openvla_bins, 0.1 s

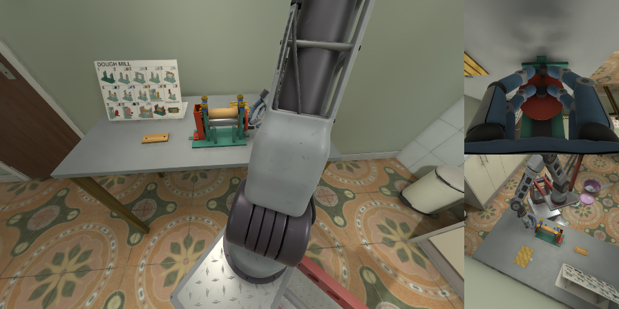R 99 -148 684, -52 61 60, 8 73 -68, 19, tips 19 -17 147, 18 17 147, -18 17 147, -18 -18 147. Base. Head -51 47. Camera 480, 0 -68 -73

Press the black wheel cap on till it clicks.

135 123 123 130 127 124 62 128 125 128 128 130 128 128 130 128 128 125 128 128 128 128 128 128
